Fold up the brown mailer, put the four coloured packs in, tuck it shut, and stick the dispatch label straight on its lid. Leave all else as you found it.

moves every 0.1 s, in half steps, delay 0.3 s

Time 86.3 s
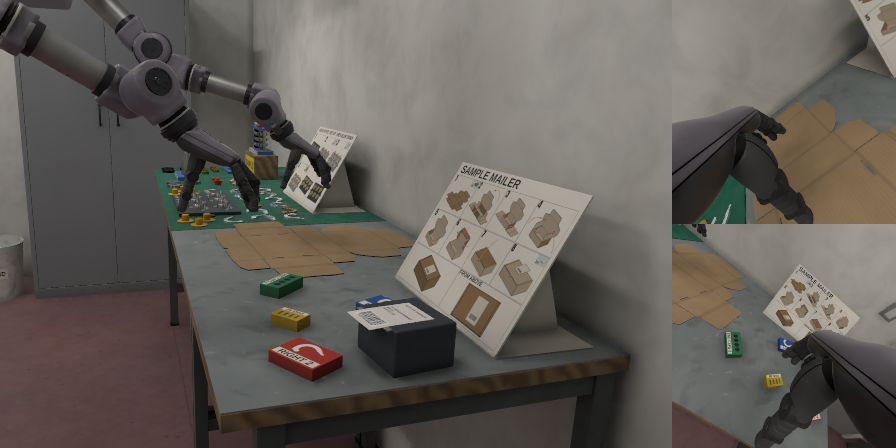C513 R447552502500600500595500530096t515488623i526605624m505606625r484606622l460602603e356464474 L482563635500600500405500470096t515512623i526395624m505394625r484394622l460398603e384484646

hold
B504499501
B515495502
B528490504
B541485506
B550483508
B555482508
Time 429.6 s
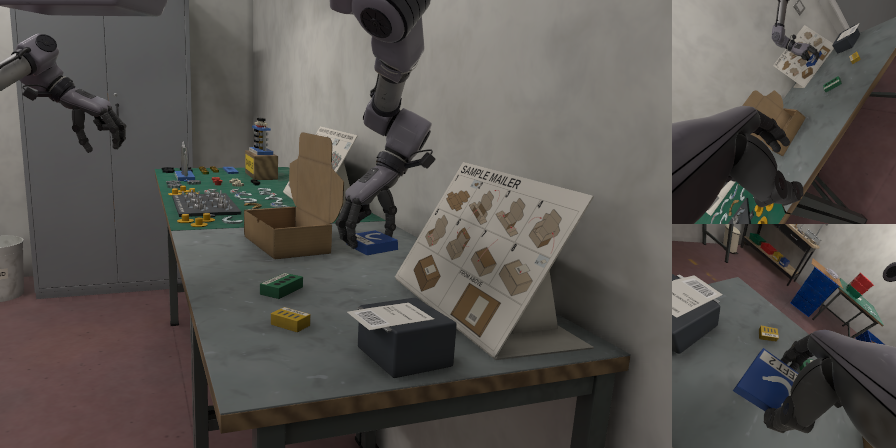C513 R516571533510599499406509467062t515510624i524587626m505587625r488543556l472539552e517469485 L362538605518597516402518504052t515487624i524420626m505419625r489460567l473463559e307516527

R451484614503540496500
R451488614505538497500
R451492614505540497500
R451496614504538499500
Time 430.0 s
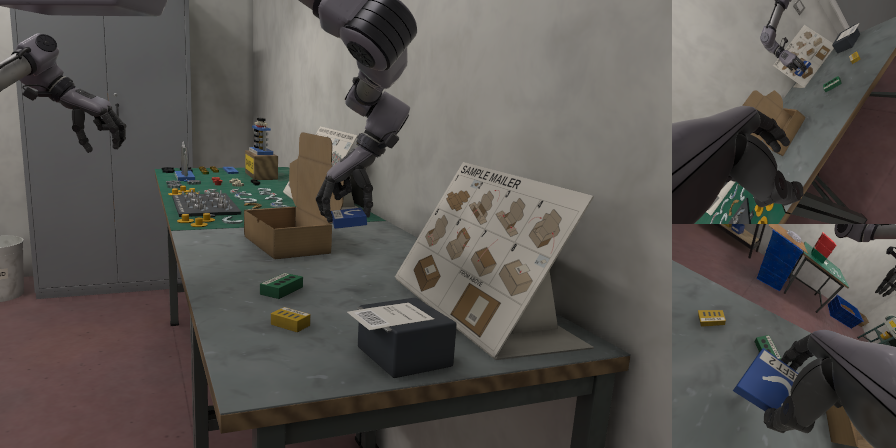C513 R506565557513599497401513498062t515510624i524587626m505587625r488543556l472539552e513480489 L362538605518597516402518504052t515487624i524420626m505419625r489460567l473463559e307516527

R451498614504538501500
R451500616504538501500
R452502612504538499500
R450506611506536499500
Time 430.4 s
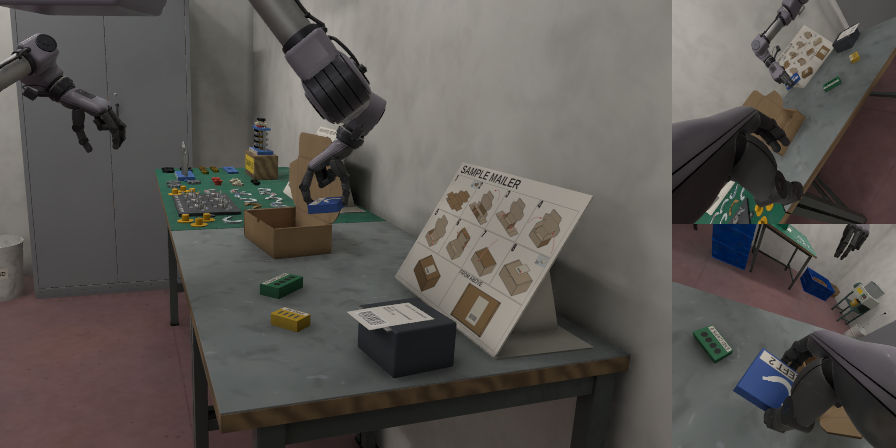C513 R495563582513599496405513527062t515510624i524587626m505587625r488543556l472539552e498502500 L362538605518597516402517504052t515487624i524420626m505419625r489460567l473463559e307516527

R449508613506538501500
R450512611506538503500
R452516608506538503500
R450520609508540503500
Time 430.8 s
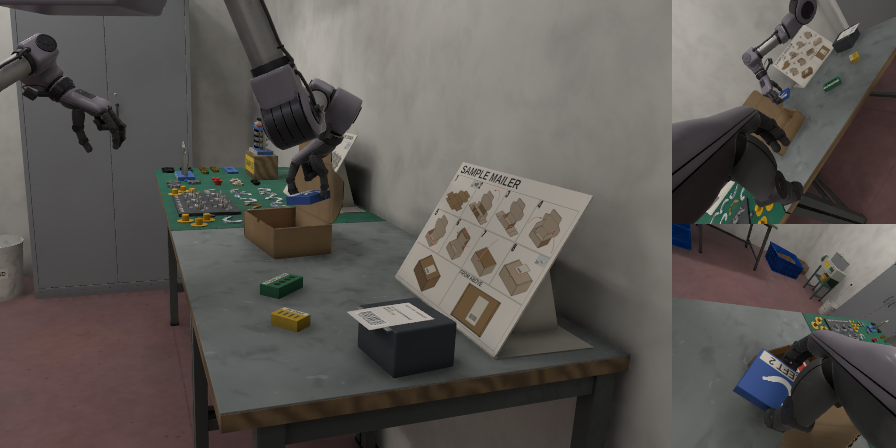C513 R484564606510599495416511553062t515510624i524587626m505587625r488543556l472539552e478515520 L362538605518597516402517504052t515487624i524420626m505419625r489460567l473463559e307516527

R450524607507542505500
R451536600509546508500
R458544586509546508500
R474530546506530503500
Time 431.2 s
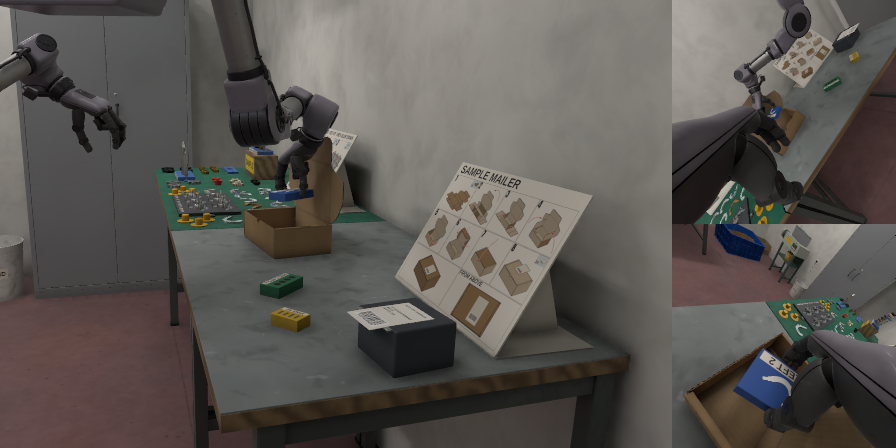C513 R472568630505600496435506576062t515510624i524587626m505587625r488543556l472539552e461518539 L361538605518597516402517504052t515487624i524420626m505419625r489460567l473463559e307516527

R494512513
hold
R504502499502500498500
hold
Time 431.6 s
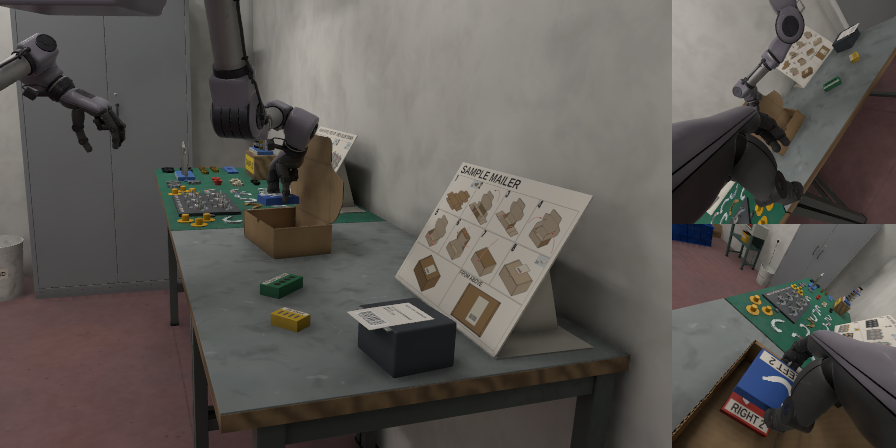C513 R464574645500600499457501590062t515510624i524587626m505587625r488543556l472539552e450516550 L361538605518597516402518504052t515487624i524420626m505419625r489460567l473463559e307516527

R500506498
R500528498
R500550500
R502558500
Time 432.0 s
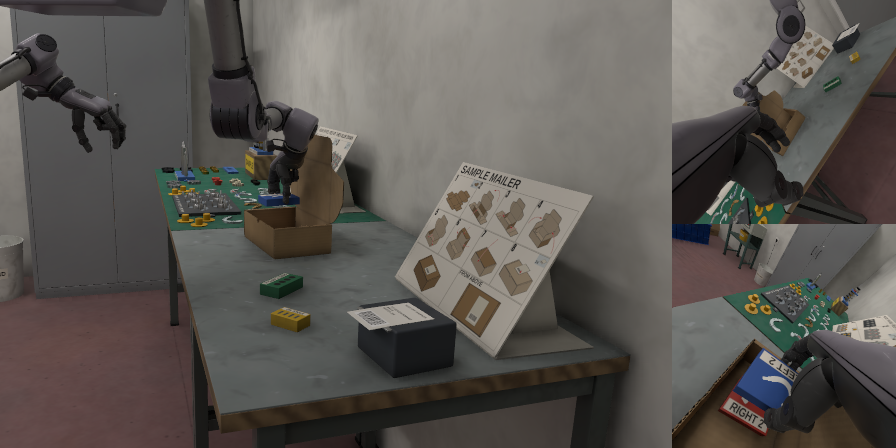C513 R465574645500600500457500590062t515510624i524587626m505587625r488543556l472539552e450516549 L362538605518597516402518504052t515487624i524420626m505419625r489460567l473463559e307516527

R502558500
R502552498
R500544498
R500534500
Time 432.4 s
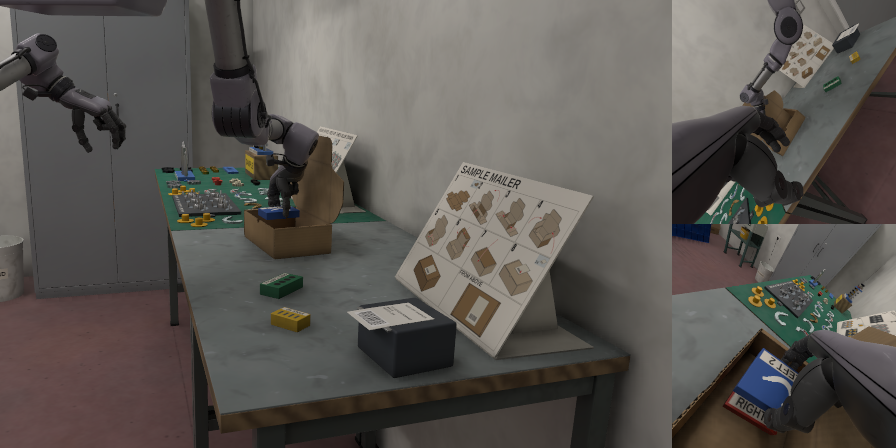C513 R465583645500600500457500590062t515510624i524587626m505587625r488543556l472539552e450515551 L362538605518597516402518504052t515487624i524420626m505419625r489460567l473463559e307516527

R500528500
R500516502
hold
hold
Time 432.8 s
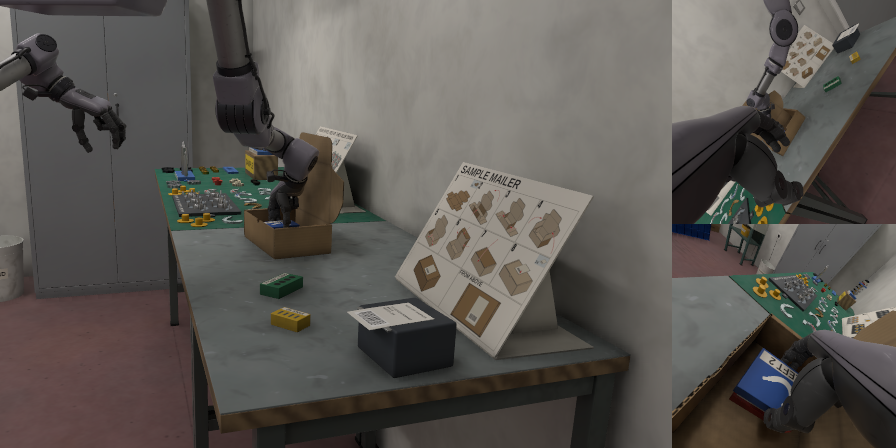C513 R465594645500600500457500590062t515510624i524587626m505587625r488543556l472539552e452514554 L362538605518597516402518504052t515487624i524420626m505419625r489460567l473463559e307516527

hold
hold
hold
Rt500509500i500496500m500495500
Rt501500500i500499500m500499500
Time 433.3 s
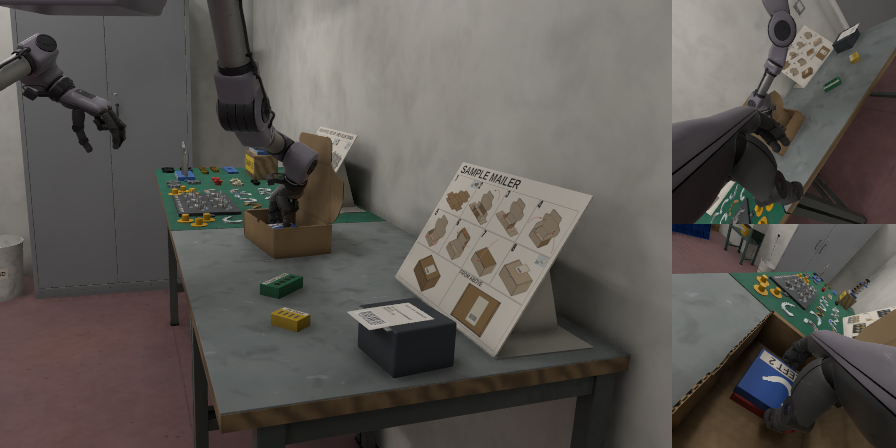C513 R465595645501600500457500590062t515510624i524587626m505587625r488543556l472539552e452513556 L362538605518597516402518504052t515487624i524420626m505419625r489460567l473463559e307516527

Rt500499500i500501500m500501500
hold
Rt500501500i500501500m500501500
Rt500499500i500501500m500501500
Rt500496500i500505500m500505500
Rt500491500i501507500m500506500r500498505l500499504
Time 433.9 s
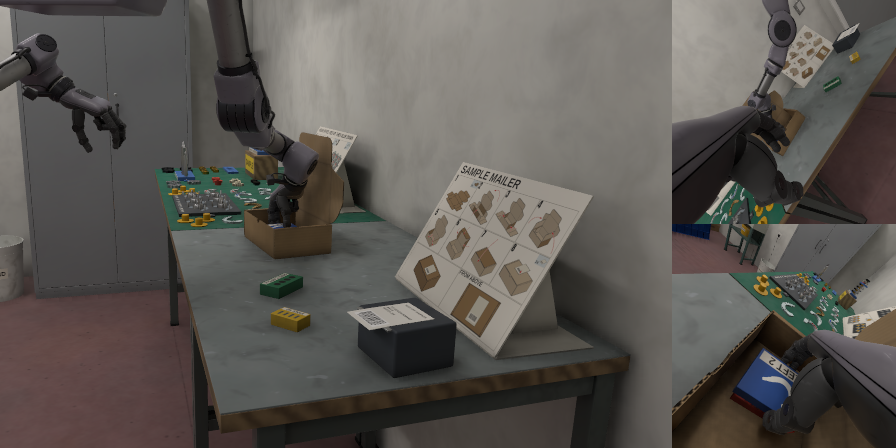C513 R465595645501600500457500590066t515507624i524589625m505589625r488543556l472539552e452513556 L362538605518597516402518504052t515487624i524420626m505419625r489460567l473463559e307516527

Rt500494500i500504500m500504500r500497506l500498505
Rm500501500r500498507l500498505
Ri500498500m500499500r500499505l500500504
Rr500500504l500500503
R500480500
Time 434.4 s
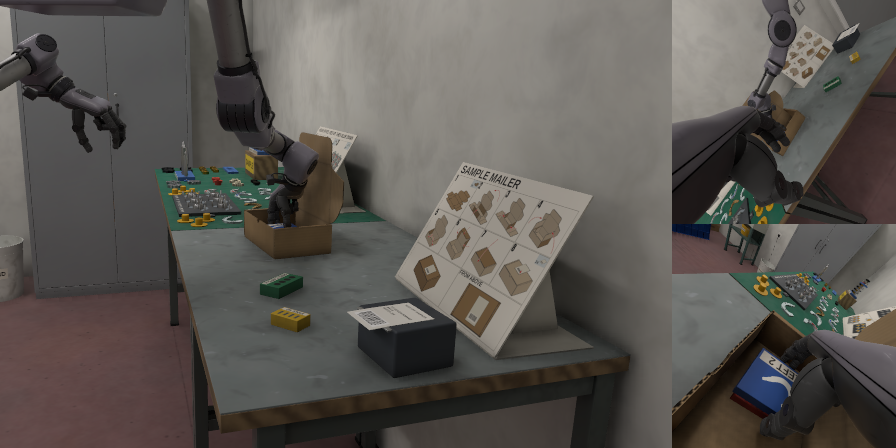C513 R465595645501600500457500590079t515500624i525595626m505594625r489540561l473538556e452513556 L362538605518597516402518504052t515487624i524420626m505419625r489460567l473463559e307516527

R500444500
R500418500
R500412500
R500430500500500502500
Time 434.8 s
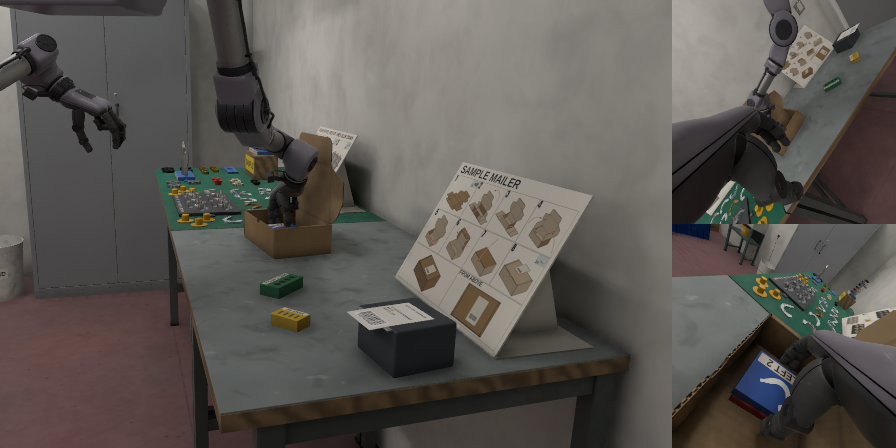C513 R465592645501600500457500590078t515500624i525593626m505594625r489540566l473537559e452513555 L362538605518597516402518504052t515487624i524420626m505419625r489460567l473463559e307516527

R500466500
hold
R500500500
hold
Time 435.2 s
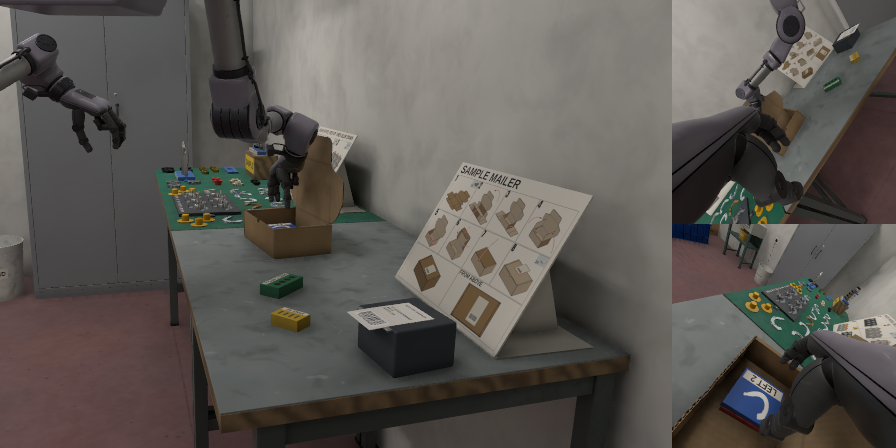C513 R465576645500600501457499590078t515500624i525593626m505594625r489540566l473537559e450516549 L362538605518597516402518504052t515487624i524420626m505419625r489460567l473463559e307516527

R502484478500496500500t500504500i500497500m500496500
R503456442500486500500t500506500i500496500m500495500
R505448408500480500500t500506500i500496500m500495500
R508462386500478500500t500502500i500499500m500499500
R507482380498480502500t500506500i500497500m500497500r500500499l500500499
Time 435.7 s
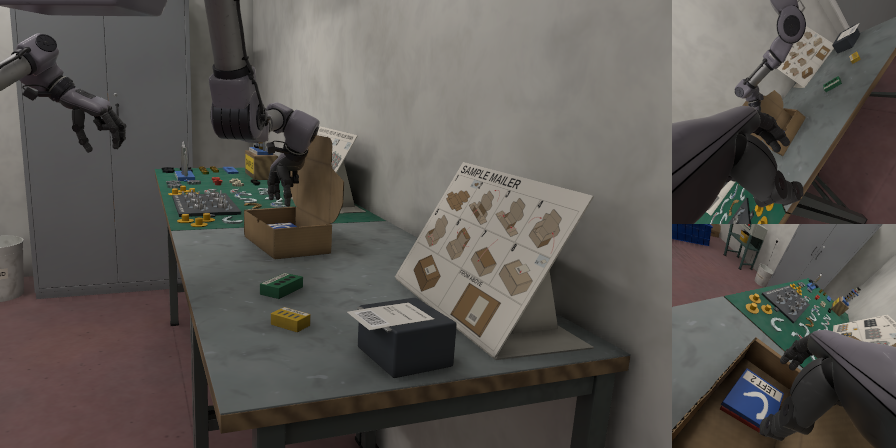C513 R465575644500600500457500590078t515500624i525593626m505593625r489540566l473537559e450517547 L362538605518597516402518504052t515487624i524420626m505419625r489460567l473463559e307516527

R508490376498480502500t500501500i500499500m500499500r500500501l500500501
R508496376498480502500t500503500i500499500m500498500r500500501l500500501
R508502376498482502500t500498500i500499500m500499500
R508506378500482502500m500499500
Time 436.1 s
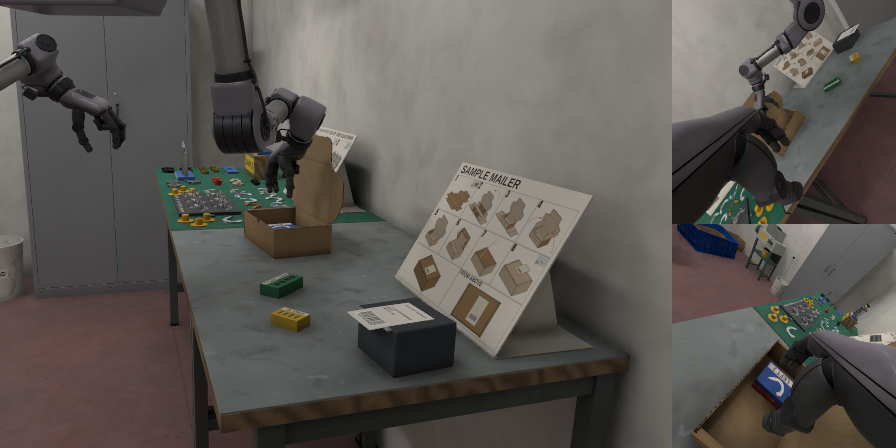C513 R467566621501600501443500582066t515507624i524589626m505588625r489540566l473537559e455521526 L362538605518597516402518504052t515487624i524420626m505419625r489460567l473463559e307516527

R508510376500482502500m500501500
R508514374498482502500m500501500
R508520378498482500500
R507526380500482500500
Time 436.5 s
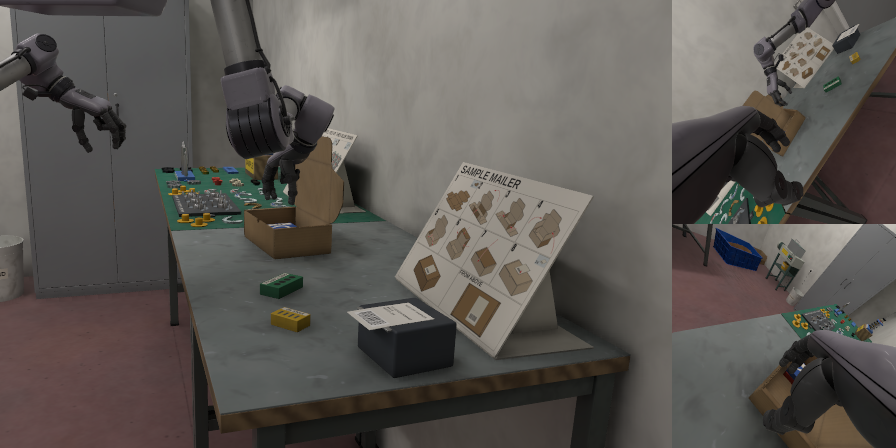C513 R468566594500600501433500574064t515508624i524587625m505586625r489540567l473537560e467517500 L362538605518597516402518504052t515487624i524420626m505419625r489460567l473463559e307516527

R507532382500482502500
R508544390500480502500
R508562402500478502500
R505556432500482500500
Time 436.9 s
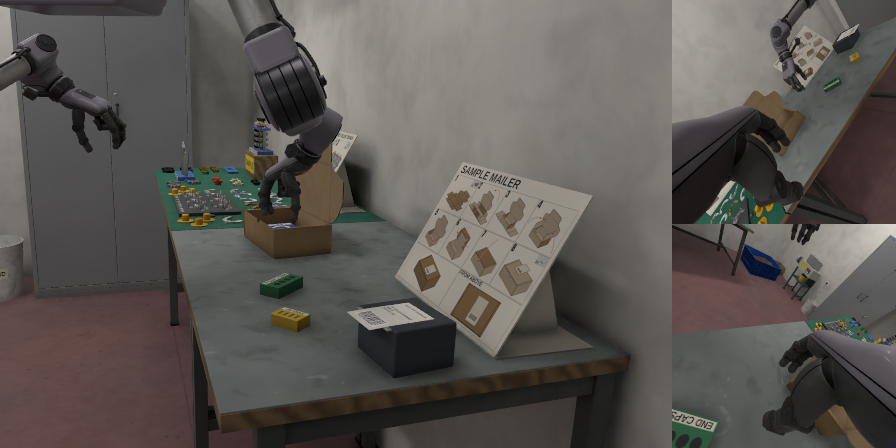C513 R470570567501600500423500564065t515507624i524587626m505587625r489540567l473537560e482502476 L362538605518597516402518504052t515487624i524420626m505419625r489460567l473463559e307516527

R501528470
hold
R500500500
hold
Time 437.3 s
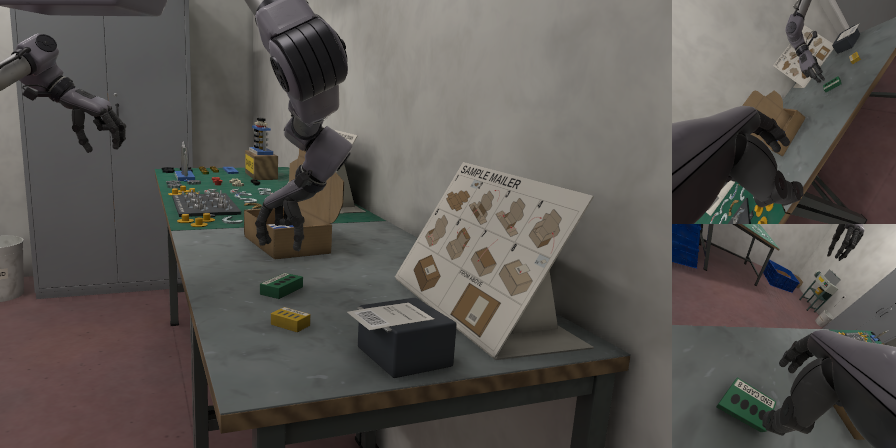C513 R472581547500600501415500552065t515507624i524587626m505587625r489540567l473537560e487492467 L362538605518597516402518504052t515487624i524420626m505419625r489460567l473463559e307516527

R502512498
R507534497500498500500
R507548495
R505550495
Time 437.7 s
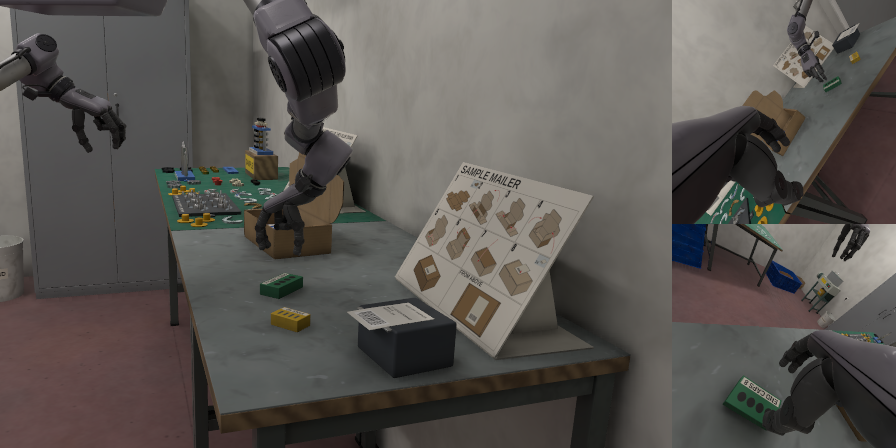C513 R472582546500600500414500551065t515507624i524587626m505587625r489540567l473537560e486492467 L362538605518597516402518504052t515487624i524420626m505419625r489460567l473463559e307516527

R505546497
R502540498
R500534498498498500500
R500534500
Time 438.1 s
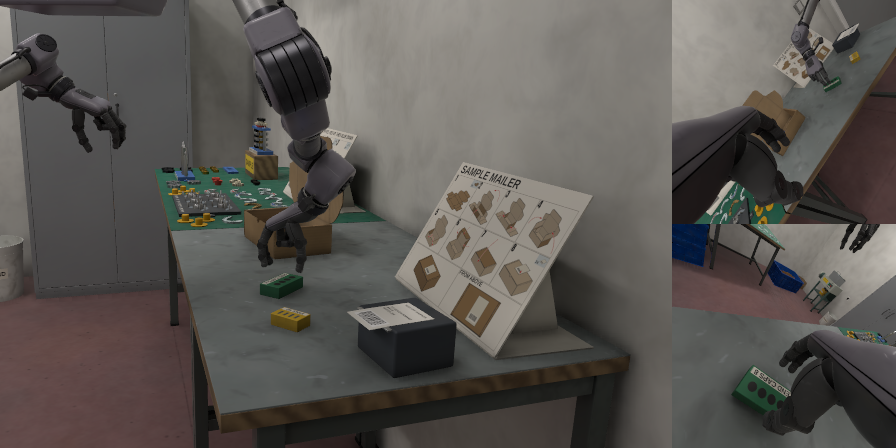C513 R473592545500600501414500551065t515507624i524587626m505587625r489540567l473537560e481498470 L362538605518597516402518504052t515487624i524420626m505419625r489460567l473463559e307516527

R500526500500500500500
R500512500
hold
hold
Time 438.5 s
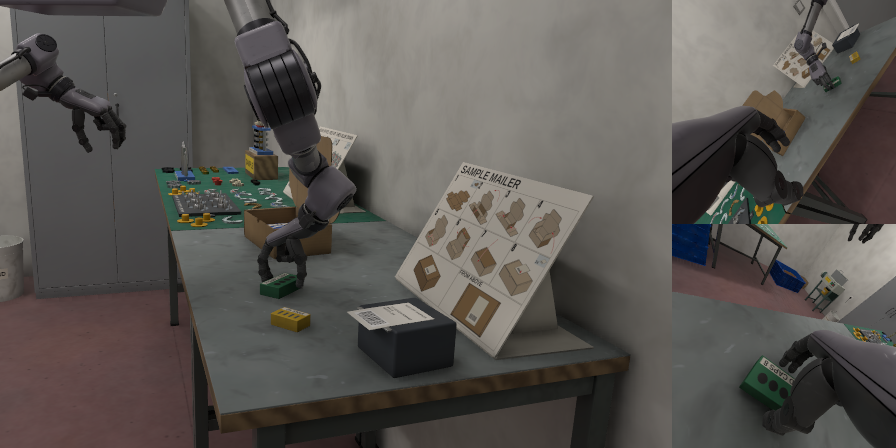C513 R473600545500600500413500550065t515507624i524587626m505587625r489540567l473537560e477503473 L362538605518597516402518504052t515487624i524420626m505419625r489460567l473463559e307516527

hold
Rt500504500i500497500m500497500
Rt500506500i500495500m500495500
Rm500495500
Rt500505500i500495500m500495500
Rt500504500i500495500m500495500
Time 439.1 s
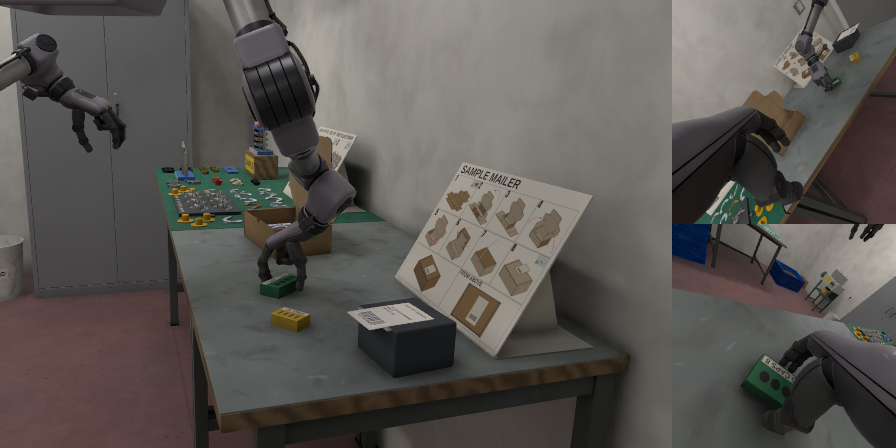C513 R474600544500600500413500550064t515508624i524586626m505587625r489540567l473537560e476504474 L362538605518597516402518504052t515487624i524420626m505419625r489460567l473463559e307516527

Rt500504500i500495500m500495500
Rt500504500i500495500m500495500
Rt500504500i500495500m500495500
Rt501500500i500499500m500499500
